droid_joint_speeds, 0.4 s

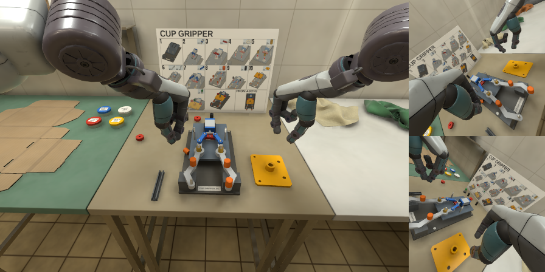R joints 144 65 -97 125 82 -62 35, 663 -193 113, 0 0 -100, 87 50 0, 11, tips 21 36 153, 23 79 155, 8 55 93. L joints -28 126 78 131 77 -63 55, 623 84 127, 1 0 -100, -88 48 -1, 0, tips 22 -51 153, 25 -67 155, 9 -54 90. Torso joints 278. Base. Camera 266 2 391, 80 2 -60, 2 -100 0

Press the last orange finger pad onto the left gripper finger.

[0.00, 0.00, 0.00, 0.00, 0.00, 0.00, 0.00, 0.91, 0.000, 0.000, 0.000, 0.000, 0.000, 0.000, 0.000, 0.000, 0.000, -0.07, -0.06, 0.00, -0.09, 0.15, 0.14, -0.09, 1.00, -0.003, 0.045, 0.006, -0.004, -0.042, 0.007, 0.000, -0.001, 0.006, 0.000, 0.000, 0.000, 0.000]
